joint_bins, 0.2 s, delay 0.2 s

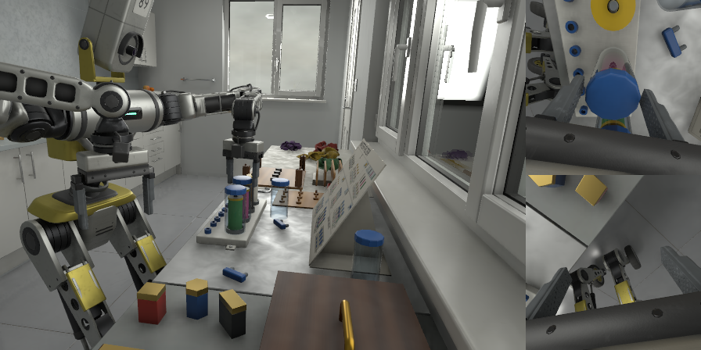R joints 129 58 -125 123 -74 79 -106, 361 -240 181, 0 0 -100, -30 -95 0, 110. L joints 104 58 -102 126 96 -85 163, 352 210 147, 0 0 -100, 99 12 0, 69. Torso joints 326. Base. Camera 895 -660 420, -46 85 -24, 87 49 3

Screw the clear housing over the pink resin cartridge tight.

128 128 128 128 128 128 128 255 128 129 128 129 127 129 129 113 128 128 128 128
